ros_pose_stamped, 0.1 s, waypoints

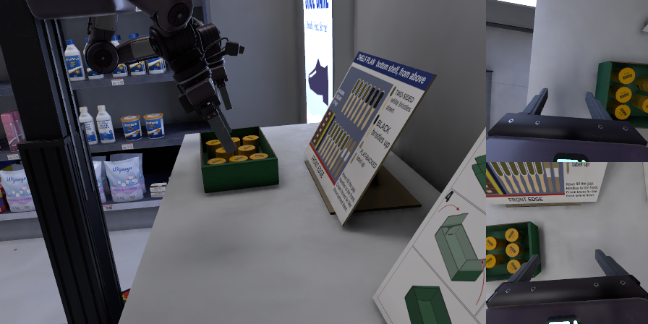R 335 -264 163, 38 2 -93, 6 -100 0, 110. L 334 246 123, 21 1 -98, 5 -100 0, 74. Base. Camera 353 -1036 389, 1 94 -34, 100 -4 -8
right_pose: {position: {x: 0.3349, y: -0.2643, z: 0.1627}, orientation: {x: -0.981, y: -0.028, z: -0.191, w: 0.004}}
right_gripper: {position: 0.1100}
left_pose: {position: {x: 0.3344, y: 0.2458, z: 0.1233}, orientation: {x: -0.994, y: -0.027, z: -0.106, w: 0.002}}
left_gripper: {position: 0.0739}
base: {forward: 0.0000, left: 0.0000, turn_left: 0.000}

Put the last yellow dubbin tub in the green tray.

finished: true
